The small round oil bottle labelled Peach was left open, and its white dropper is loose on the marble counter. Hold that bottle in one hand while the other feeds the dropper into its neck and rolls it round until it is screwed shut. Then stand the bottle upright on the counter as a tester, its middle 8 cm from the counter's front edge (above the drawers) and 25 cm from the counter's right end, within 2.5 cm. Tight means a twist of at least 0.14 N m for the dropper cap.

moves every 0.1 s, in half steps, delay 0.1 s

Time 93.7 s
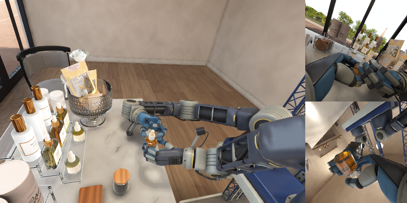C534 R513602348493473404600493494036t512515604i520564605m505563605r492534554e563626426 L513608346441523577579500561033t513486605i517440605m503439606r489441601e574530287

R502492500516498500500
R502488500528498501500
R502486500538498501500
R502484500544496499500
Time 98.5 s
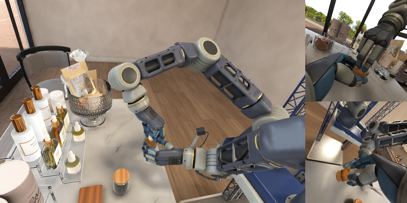C534 R512602348500600501583500444015t512525604i520552605m505554605r492534549e556543406 L513608346441523577579500561033t513486605i517440605m503439606r489442601e574531287

R502498500500602502500t500504499i499500500m500497499
R502498500498602500500t501507498i499498499m500495498
R500498500498604500500t501512496i499495498m500492497r500501500
R500500498500604502500t502515495i499494498m499491496r500501499
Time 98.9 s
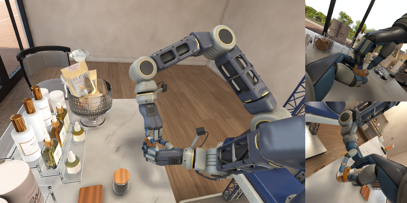C534 R512602348501600500522500402016t512525604i520553605m505554605r492535548e573531412 L513608346441523577579500561033t513486605i517440605m503439606r489442601e574531287

R502500498500604502500t502517494i499492498m499489496 L504498498
R502498500500602502500t502520493i499491497m499488495r500501499
R500498500500602502500
R500500500500590502500t502518493i499492497m500489495
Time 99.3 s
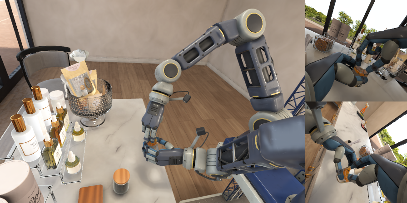C534 R513602348500600501448501415013t512526604i520552605m504553605r492536547e589514399 L513608346441523577579500561033t513486605i517440606m503439606r489442601e574531287

R500500500500574502500t502516495i498494498m500490496
R500500500500566500500t502513496i498495499m500492497
R500498500500554500500t501511497i499496499 L502496498t501472492
R502496500500538502500t501510497m500494497e517486442
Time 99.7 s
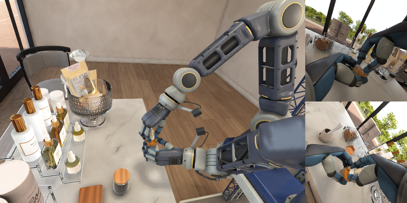C534 R512602347500600500411501455014t513526604i520552605m504553605r492536547e596505379 L513609346441523577579500561033t513486605i517440606m503439606r489442601e574531287

R502498500500530502500t500508498i499497499m501495498
R502500502500526500500t500507498
R502500500500524500500i499498499
R504500502500526500500t500509497i500497499
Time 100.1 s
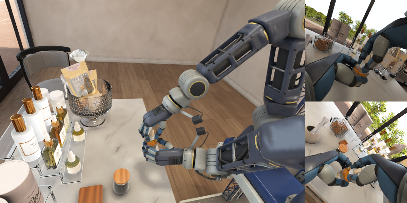C534 R512602347500600500403500475015t513525604i520552605m505553605r492536547e598504369 L513608346441523577579500561033t513486605i517440606m503439606r489441601e574531287

R504498502500526500500t500511497m499494498e509498461
R502498502500526500500t501514496i499495499m499492497
R502500502500528500500t501516495i498493498m499491496
R502500500500532500500t501510498i499496499m500493498e505502460
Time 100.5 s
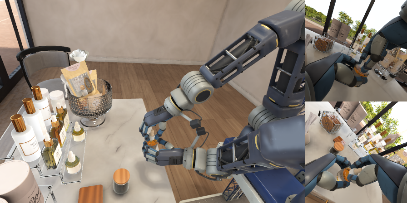C534 R512602347500600500400500493014t513526604i520552605m505553605r492536547e600504360 L513608346441523577579500561033t512486605i517440605m503439606r489441601e574531287

R502498502500536500500t500506498i499498499m500495498
R500498502500538500500
R502498500500538500500t500504499i499499500m500497499e497504473
R502498502500538500500t500506499m500496499
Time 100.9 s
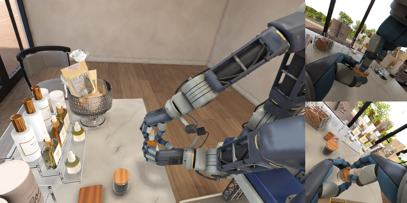C534 R512602347500600500402500519015t513525604i520552605m505553605r492536547e601504354 L513608346441523577579500561033t512486605i517441605m503439606r489441601e574530287

R502498502500536500500t501511497i499496499m500494498
R502500500502524500500
Ri500495498
R502498502500502500500t501510498
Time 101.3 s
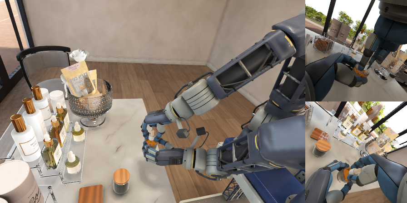C534 R512602347500600501408500539015t513525604i519552605m505553605r492536547e600505351 L513608346441523577579500561034t512486605i517441605m503439606r489441601e574530287

Rm500494498
Rt501512497i499495499m500493498
Rt500511497i499496499m500494498
Rt500504499i499498500m500498499 Lt503472492i500514496r501501500
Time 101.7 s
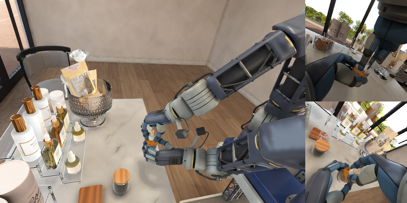C534 R512602347500600500408500539015t513525604i520552605m505553605r492536547e600505351 L513608346441523577579500561033t512486605i517441605m503439606r489441601e574531287

Rt500499500i500501500m500501500
Rt500497500i500503500m500503500
Rt500496500i500505500m500505500
Rt500494500i500507500m500507500r500499503
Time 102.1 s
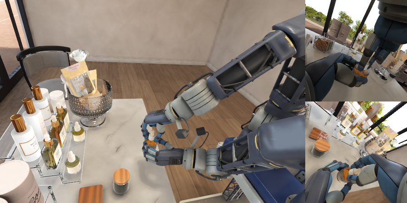C534 R512602348500600500408500539019t513522605i520554605m505554605r492536547e600505351 L513608346441523577579500561033t513486605i517441605m503439606r490441601e574531287

Rm500508500r500499504
Rt500498500m500507500r500500505 Lt503471492i500515496r500502500
Rm500504500r500499505
R502498498500490500500m500499500r500499504
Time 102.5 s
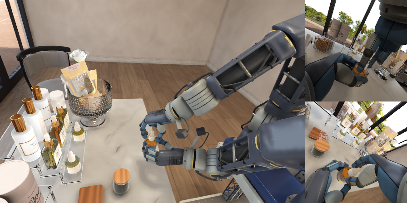C534 R512602348500600500408500539031t513518605i520560605m505563605r492535551e600505351 L513608346441523577579500561033t514486605i517440605m503439606r490441602e574530287

R502498498500476500500r500499503
R504498500500464500500r500499502
R504500500500456500500
R502500500498452500500
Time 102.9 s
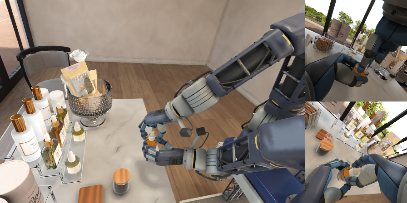C534 R512602347500600501402500520030t513518605i520560605m505561605r492534555e601504355 L513608346441523577579500561033t514486605i518440605m503439606r490442602e574530287

R502498500498460500500
R502496502500468502500
R502498500502472500500
R502500502500474500500
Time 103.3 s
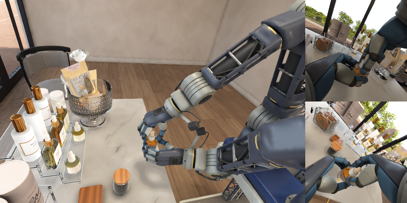C534 R512602347500600500400500493030t513518605i520560605m505561605r492534555e600504364 L513608346441523577579500561033t514486605i518440605m503439606r490442602e574530287

R502500502500474500500e491502537
R504498500500472500500
R502498498500472500500
R502498502500470500500e486508551
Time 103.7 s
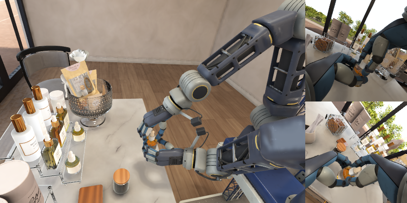C534 R512602347500600500404500473030t513518605i520560605m505561605r492534555e598504373 L513608346441523577579500561033t514486605i518440605m503439606r490442602e574530287

R502498500500462500500
R502498500500458500500e480516566 Lt501472492r500502500
R502498502500456500500
R502498500500452500500
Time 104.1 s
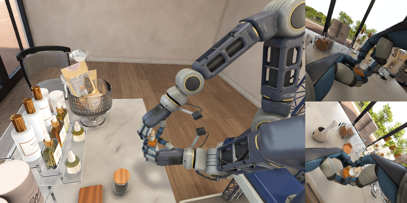C534 R512602347500600500414501448030t513518605i520560605m505561605r492534555e594507386 L513608346441523577579500561033t514486605i518440605m503439606r490442602e574530287

R502496500500432502500
R502498500500412500500e448560600
R502498502500404500500
R502498500500402500500
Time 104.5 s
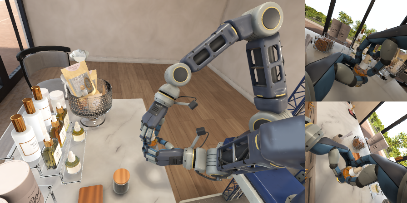C534 R512602348500600501453501412030t513518605i520560605m505561605r492534555e584519405 L513608346441523577579500561033t514486605i518440605m503439606r490442602e574531287

R502498500500402500500
R502500500500402500500
R502500500500402500500
R502500500500402498500
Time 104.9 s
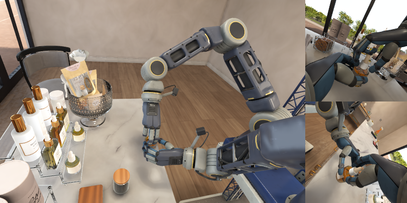C534 R512602348499600500524500403030t513518605i520560605m505561605r492534555e568535412 L513608346441523577579500561033t514486605i518440605m503439606r490442602e574530287

R504498498502402498500
R504498498502404500500
R504498498500414500500
R504498500500426500500
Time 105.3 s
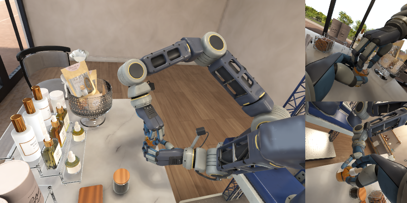C534 R512602347499600500582500442030t513518605i520560605m505561605r492534555e554545403 L513608346441523577579500561033t514486605i518440605m503439606r490442602e574530287

R504498500502444500500
R502498500502462500500
R502498500500480500500
hold
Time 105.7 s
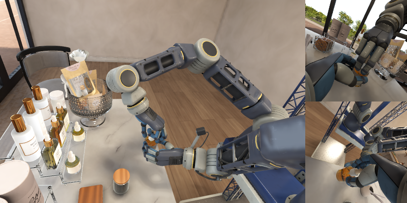C534 R512602348500600500597500476030t513518605i520560605m505561605r492534555e550547398 L513608346441523577579500561033t514486605i518440605m503439606r490442602e574530287

hold
R504496498t500505500i500496500m500496500
hold
R504496498t499505500i500496500m500496500
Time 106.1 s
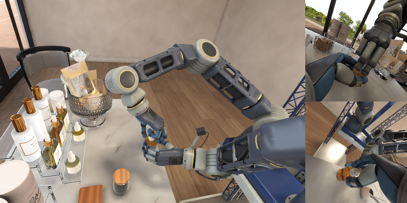C534 R512602347500600500597500477026t513520605i520559605m505559605r492534555e551547398 L513608346441523577579500561033t514486605i518440605m503439606r490442602e574530287

Rt499505500i500496500m500496500
Rt500504500i500496500m500496500
Rt500499500i500496500m500496500
Ri500495500m500496500 Lt500471492r500503499
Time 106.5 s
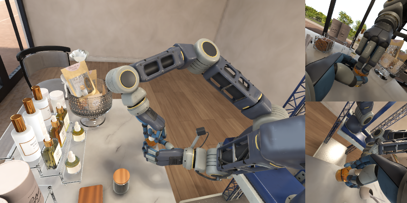C534 R512602347500600500597500477018t513524605i520554605m505555605r492534555e551547398 L513608346441523577579500561033t514486605i518440605m503439606r490442602e574530287

R502498500500502500500i500495500m500501500
R502498500500514500500t501511497i499498499m500498499
R502498500500530500500t502525492i498491497m500491496r500500498
R502498500500552500500t502527490i498490495m500489495
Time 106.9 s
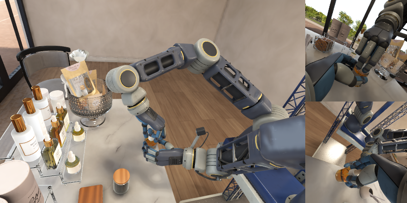C534 R512602347500600500595500470016t513524604i520552605m505554605r492534555e552546400 L513608346441523577579500561033t513486605i518440605m503439606r489442602e574530287

R502498498500572500500t503525490i498487495m499488495r500500497
R504498498500586500500t504526489i497487494m499486494
R502498498500594500500i497488495r500500498
R502498498498598500500r500500498
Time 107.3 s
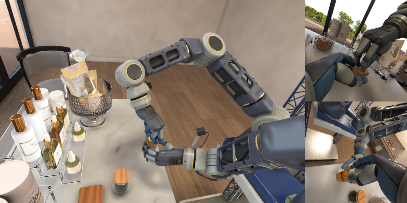C534 R513602347500600501566501425013t511526604i520551605m505553605r492534552e562538408 L513608346441523577579500561033t513486605i518440606m503439606r489442602e574530287

R502498500498600500500m500487494r500500498e573444527
R502498500500600502500
R502498498500600502500r500500498
R500498498498594502500
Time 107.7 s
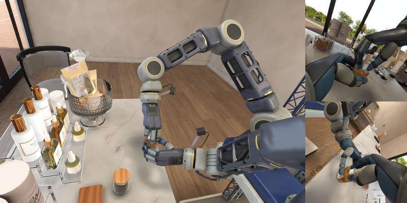C534 R513602347500600501498501400013t511526604i520550605m505553605r492534550e578524410 L513608346441523577579500561033t513486605i518440606m503439606r489442602e574530287

R500498500498588500500 Lt501472493
R500498500500572500500r500501498
R500498500500558502500t506526489
R500498498500550502500
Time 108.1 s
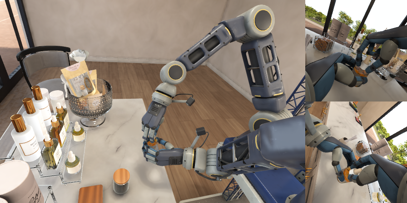C534 R513602347500600501442501418013t511526604i520550605m505553605r492534548e589513398 L513608346441523577579500561034t512486605i518440606m503439606r489441602e574530287

R502498498500546500500r500501499
R502498498500544500500 Lt502473493i499514496m501509498r500502500
R502498500500544500500r500501500 Lt502474493
R502498500500544500500
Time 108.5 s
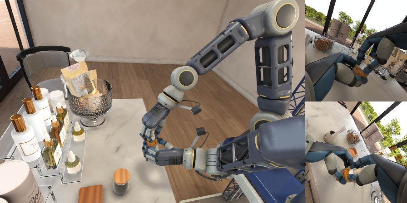C534 R513602347500600500418500443013t512526604i520551605m505553605r492535547e594507385 L513608346441523577579500561034t512486605i517440606m504439606r489441602e574530287

R502498500500544502500
R502498500500538502500 Lr501503499
R502498500500530500500t504528487i497487495m499487494
R502498500500526500500
